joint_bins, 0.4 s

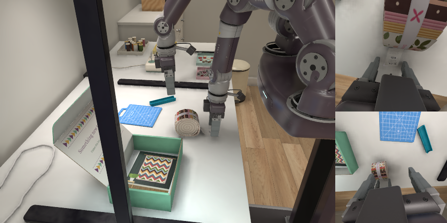R joints -7 27 32 87 0 40 -1, 444 -143 911, -10 -1 -100, 13 -99 0, 94. L joints -54 41 42 86 -11 10 70, 277 -93 764, 3 1 -100, 10 -99 0, 62. Torso joints 721. Camera 318 764 1362, 13 -84 -53, -99 -14 -2

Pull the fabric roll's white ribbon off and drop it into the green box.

128 128 128 128 128 128 128 255 128 133 129 124 126 126 128 168 128
